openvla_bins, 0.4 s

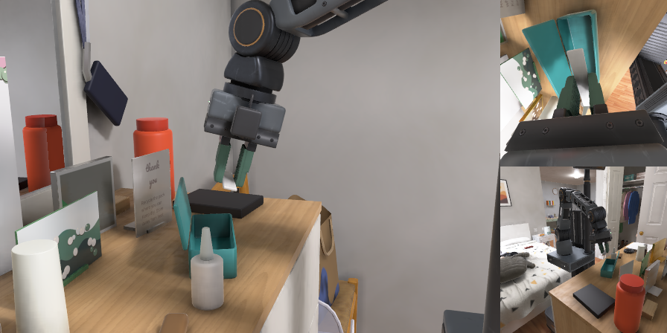R -27 9 679, -25 95 18, 96 22 15, 17. Camera 269, -1 -98 -21

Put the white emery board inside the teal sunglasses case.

128 128 126 127 129 128 0
